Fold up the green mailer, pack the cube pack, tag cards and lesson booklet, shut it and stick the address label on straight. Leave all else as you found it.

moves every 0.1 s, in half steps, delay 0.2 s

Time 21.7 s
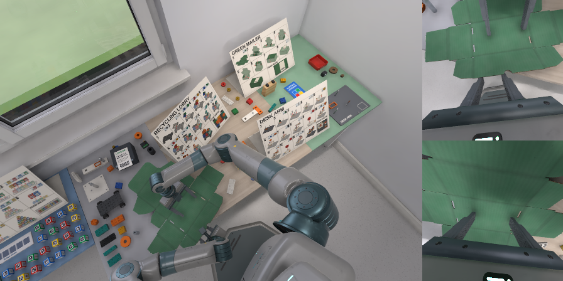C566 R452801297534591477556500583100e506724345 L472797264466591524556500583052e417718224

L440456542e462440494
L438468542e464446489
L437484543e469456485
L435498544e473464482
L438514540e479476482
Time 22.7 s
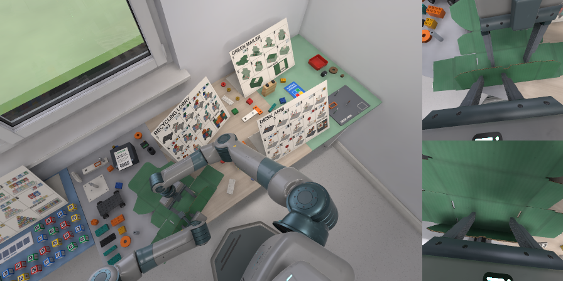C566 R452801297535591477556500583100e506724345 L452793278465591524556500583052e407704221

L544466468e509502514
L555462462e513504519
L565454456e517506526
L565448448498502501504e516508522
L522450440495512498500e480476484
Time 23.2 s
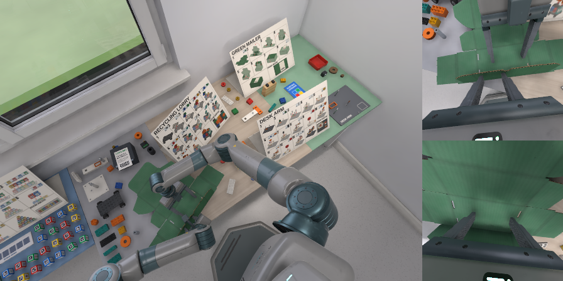C566 R452801297535591477556500583100e506724345 L459787273465591524556500583052e409704223

L463462435492528494507e438432430
L404488448485550488500e403386377
L374512467480568484508e397360354
L363518494479578482500e417346370
L362514516479580482507
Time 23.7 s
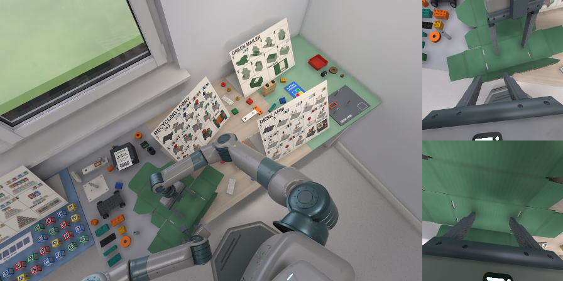C566 R452801297535591477556500583100e506724345 L453782262475594524573502568071e398692210

L374502533481574483500
Re498506494 L388492543484566484500e492362503
L400486547487558486500e507378533
L406482552487554487507e514400546
L411482556488550489500e513452538
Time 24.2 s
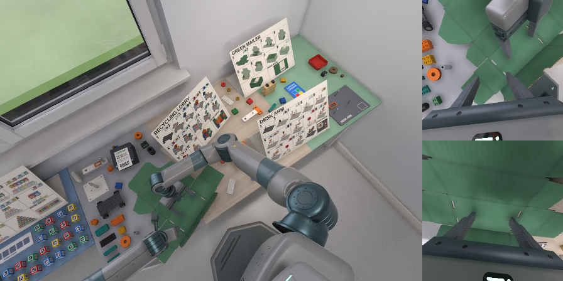C566 R452801297535591477556500583100e506725345 L428783267497598518597498525078e392664201

L416482558488550489500e507504519
Re499508498 L423482558488550489508e500552506
R507510496505500509500 L421482565485554488500e502586512
R507512496513500521500 L417480573485558486500e514590540
R507514496521500529500 L419484577485560486507
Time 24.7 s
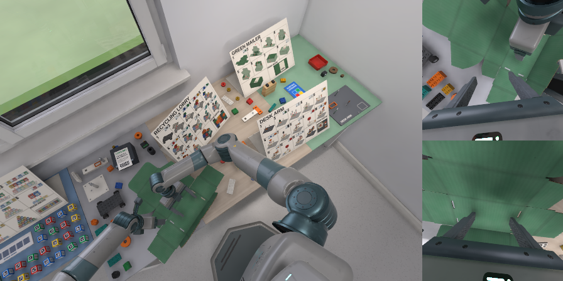C566 R452801297534591477556500583100e506725345 L411780279509599508599492491093e393663205

R507514496521500531500 L431486575485556486500
R507514496518500528500 L445492568488550489500
R507512496517500524500 L453496561489546491500
R507512496514500523500 L456496557491542493500
R507512496521500529500 L468496543492532494500
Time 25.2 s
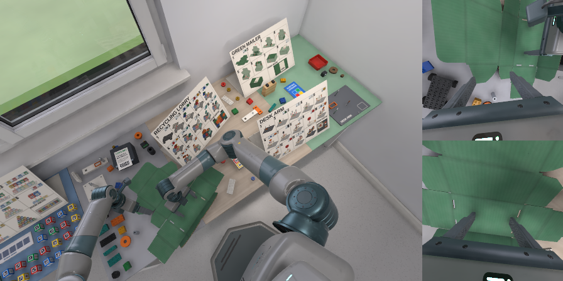C566 R452801297514599491556500583100e513725349 L397778293519598493588480457100e400677222

R508512497526500538500 L483498525495520498500
R508508497530500545500
R507506496533498548500
R507504496534498550500
R507504496533498548500e536534488
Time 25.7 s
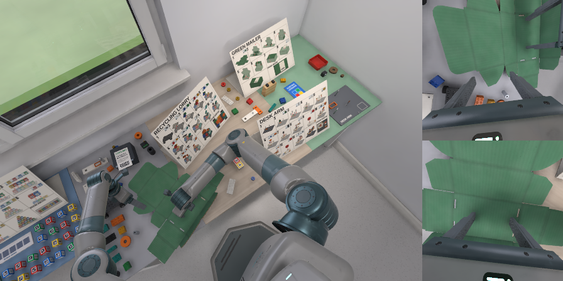C566 R452801297484598511556500583100e520728351 L392777299521597486580475446100e408682233

R507504496525500536500e526526489
R507506496513500521500
hold
L501498497
hold
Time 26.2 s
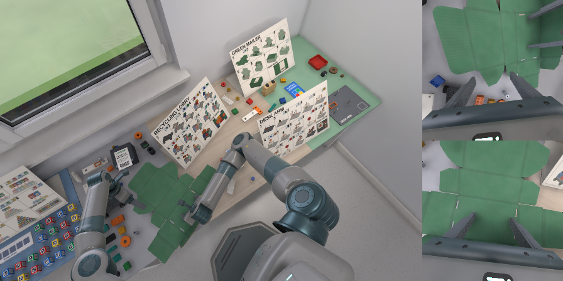C566 R452801297464590525556500583100e525733349 L392777299520597486580476446100e408682234

hold
hold
hold
L503498497
L502498495
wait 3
L514538491
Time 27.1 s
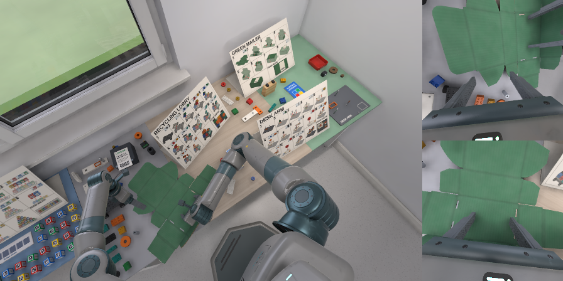C566 R452801297464590525556500583100e525733349 L392777299520597486580476446100e408681233

L525572485e511544502
L531576481e508542497
L530546481
L528498482
R505508496 L528460478
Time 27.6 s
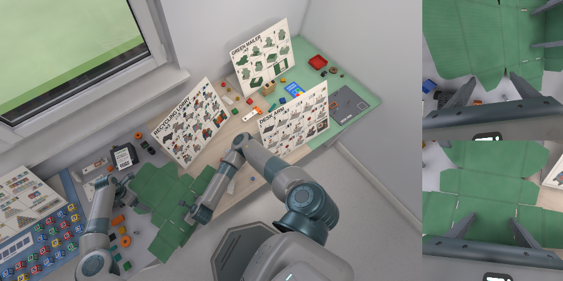C566 R453801297464590525556500583100e525733349 L396787297520597486580476446100e408686232

L541432471503502501500
L553416465503502503484
L563410457504502507500e458408438
L568414453507500508467e463408443
L572428450509500514500
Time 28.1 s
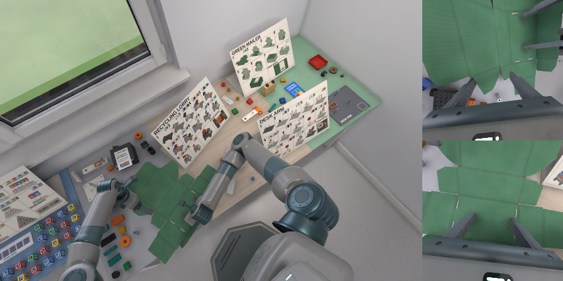C566 R453801296465590524556500583100e525733349 L403776292517598488581479445085e400674222

L575442449512500515479
L577458446512500517500
L579476447516500516485
L576500461527500505500
L567520479539500491486e473520421
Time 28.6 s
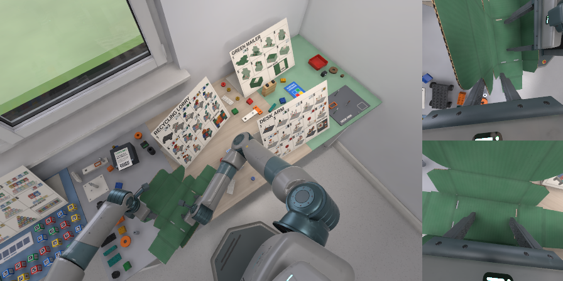C566 R453801296465590524556500583100e525733349 L418765282506600496583493444030e395658211

Re502502499 L547536496543500479500e470552407
L528540507541500473500e476568411
L518532515536500475500
L514516523531500479484
L509504520521500487500
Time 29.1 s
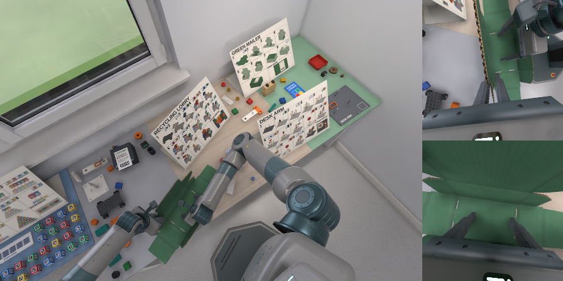C566 R453801296465590524556500583100e525733349 L427771281516596524583500444004e390665196

hold
L521506505506500492500
L536510494502500487500
L549518483499500484500
L554526479497502480500
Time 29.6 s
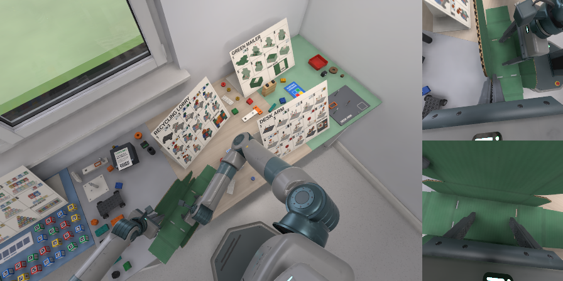C566 R453801296465590524556500583100e525733349 L427771281519594528583500444002e390668191

L554536479495502480500
L549540483495502480500e503538501
L537534491e503532501
L520522502501500489500
L496502518498498488500
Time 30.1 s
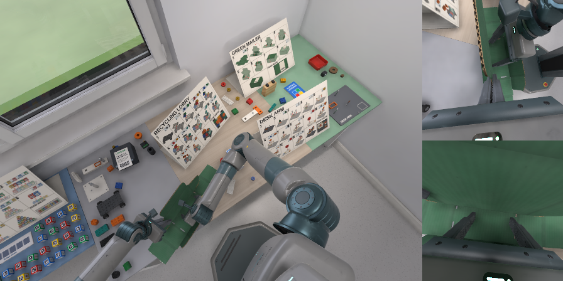C566 R453801296465590524556500583100e525733349 L436775276529593523582489444002e390672191

L472484535493498481500
L453478548488498472500
L442480554485498469500
L444494553485498469500
L451504547487498475500
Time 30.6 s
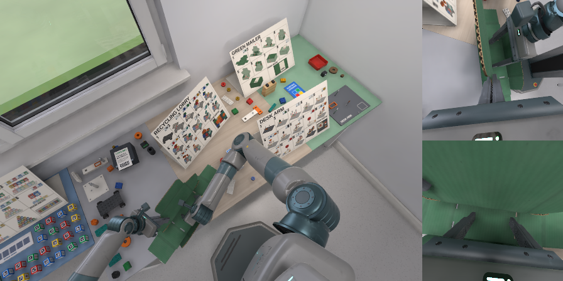C566 R453801296465590525557500582100e525733349 L430773280542590515579472445002e391676194

L469512534494496483500
L486514522
hold
hold
hold
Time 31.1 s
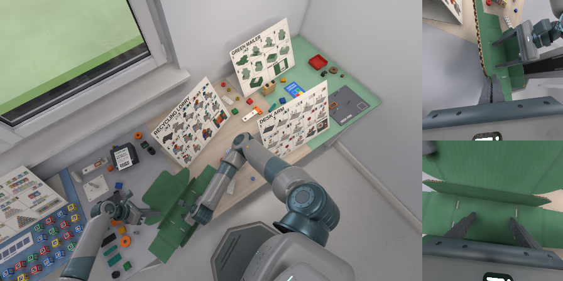C566 R453801296465590524557500582100e525733349 L422772285552585507575458449002e393682202

hold
R515460495499484492500
R528414495499466484505
R541386515499434477500e503394583
R549392538498408475505e536362610
R554414560497392478500e569344620
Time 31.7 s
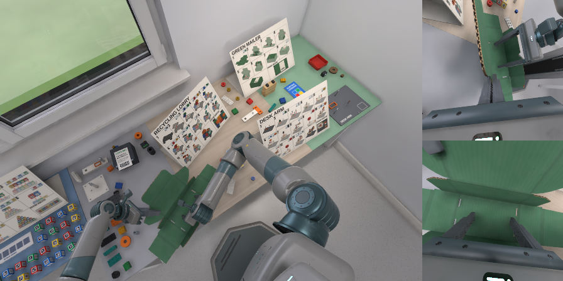C566 R455794296467592521548498588105e524727354 L422772286553585508575458449002e393682202

R553430568494386483506e592346608
R546452573491392493500e603354589
R538470574487402500500
R532488574486410507506
R526496569485420512500e595418535
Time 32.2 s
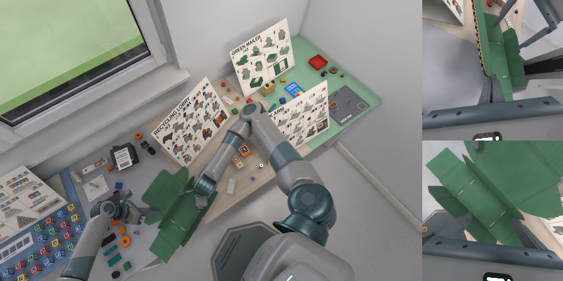C566 R465779307472596496478498598116e540698374 L422772286552585508575458449002e393682202

R521502567484430514500e578434524
R518506564484436516500e563448516
R517508562484440516506
R517510562486440515500
R517510562486440515500
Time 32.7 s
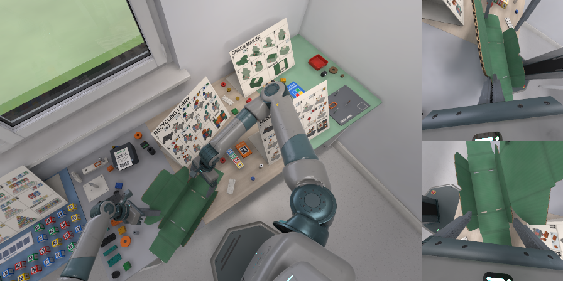C566 R470779321474592471432504573128e557685380 L422772286552585508575459449002e393682202

R519510561486438515500
R519508555486442515500e517528494
R513504538489458512500e511528494
hold
hold
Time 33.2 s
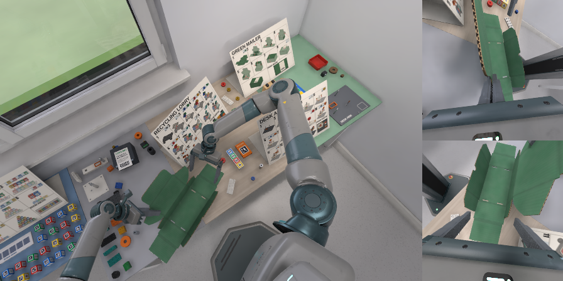C566 R473781333481586453408501540128e562687379 L422772286552585508575458449002e393682201

hold
hold
R501504496
R495528485
R488556470500498500500
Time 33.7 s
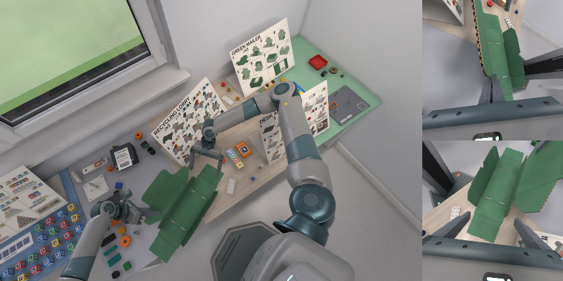C566 R474782334482585450406500534128e562688379 L422772286552585508575458449002e393682202

R482580460
R484584455502496499500
R508566449512490498500
R535540443523484494500
R556518441533480491500e471488502
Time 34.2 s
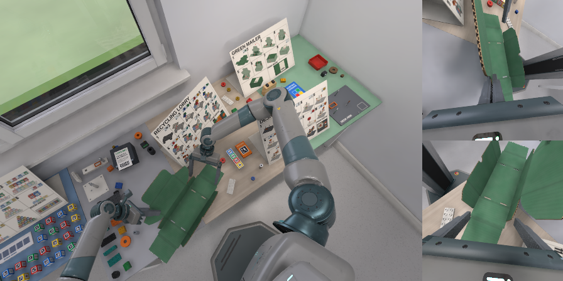C566 R472796326485586452405500531128e555696377 L422772286553585508575458449002e393682202

R560506441535480490500e467482503
R541504452530496490500 L507514502504498501500
R512504466525514492500
R489502481521530493500
R478502486519538493500
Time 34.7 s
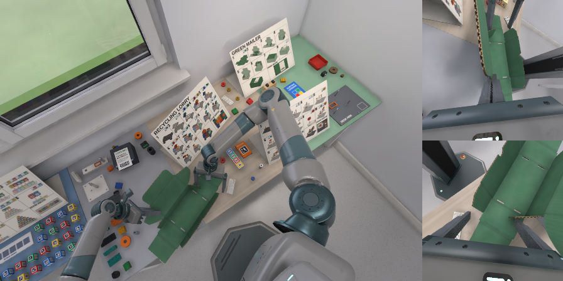C566 R480798318492595469403500526128e550694377 L423772286552585507575458448002e393682202

R476502487518540492500
R478502486516538492500
R484502491511528496500
R491502493506516498500
hold
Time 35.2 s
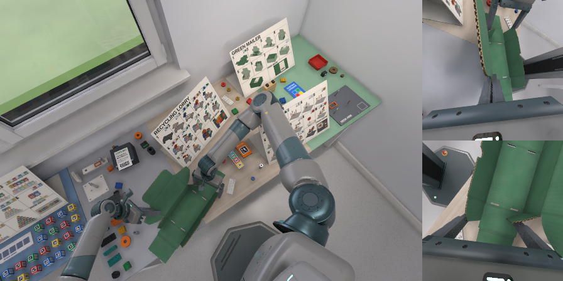C566 R476798315490598483413500549128e544698375 L422772286552585508575458449002e393682202

hold
hold
hold
R493500509500502500500
R486502522498506501475
R479504532498510501500
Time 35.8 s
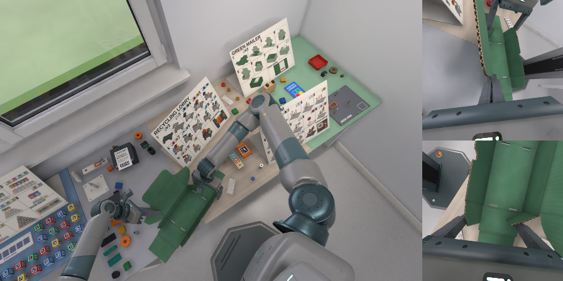C566 R476798315490598484415500552128e543698375 L422772286552585508575458449002e393682202

R479506532498512501468
R477504514505508496500
R477502493511504494477
R471500472513502494500
R472500463
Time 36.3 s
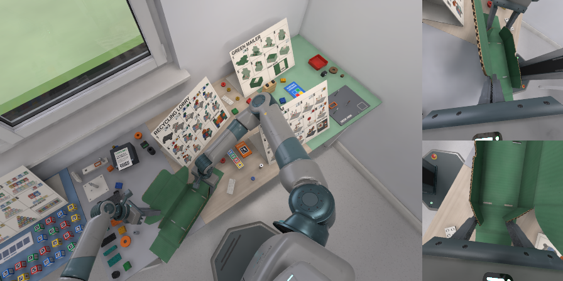C566 R472799319490598485418500557056e541698374 L422772286553585509575459449002e393682201

R478500467
R488500479e472502493
hold
R498498494498500501489
R500498494
